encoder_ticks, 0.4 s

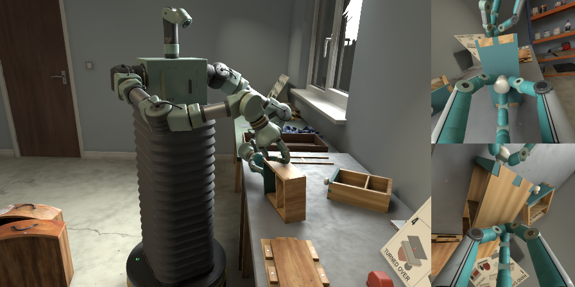R joints 74 -2 -71 71 90 -81 24, 582 188 997, 23 52 -83, 33 76 56, 0, tips 0 -2 143, 6 6 147, -5 6 147. L joints 36 56 -95 118 -46 -77 -115, 474 219 902, 97 -25 0, -24 -94 25, 23, tips 0 19 145, 20 -10 146, -16 -9 145. Torso joints 409. Base. Camera 1309 -467 1365, -84 45 -31, 47 88 1
2893,2028,1245,2852,3077,1129,2318,0,0,-2,143,6,6,147,-5,6,147,2454,2689,963,3389,1523,1171,737,23,0,19,145,20,-10,146,-16,-9,145,409,0,0,2048

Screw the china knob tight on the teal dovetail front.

2893,2026,1245,2850,3076,1130,2316,0,0,-5,144,3,4,145,-1,2,144,2445,2696,975,3377,1514,1184,794,8,-1,-1,136,-1,17,128,11,-9,131,409,0,0,2048
